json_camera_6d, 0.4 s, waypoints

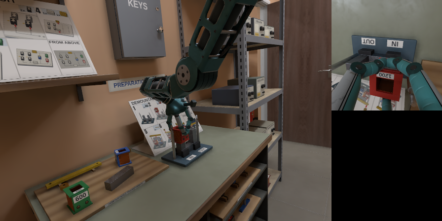R 83 90 789, 36 90 24, -88 41 -24, 35, tips 0 -6 152, 5 3 152, -57 33 153. Base. Camera 1203, -11 -97 -20
{"arm": {"position": [0.083, 0.090, 0.789], "rotation": [0.312, 0.128, -0.941, -0.879, 0.414, -0.235], "gripper": 0.035, "thumb": [0.000, -0.006, 0.152], "index": [0.005, 0.003, 0.152], "middle": [-0.057, 0.033, 0.153]}, "base": [0.000, 0.000, 0.000]}

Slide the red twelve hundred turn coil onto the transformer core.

{"arm": {"position": [0.087, 0.118, 0.794], "rotation": [0.312, 0.132, -0.941, -0.881, 0.411, -0.234], "gripper": 0.021, "thumb": [0.000, 0.019, 0.135], "index": [-0.024, -0.014, 0.126], "middle": [-0.020, 0.011, 0.149]}, "base": [0.000, 0.000, 0.000]}
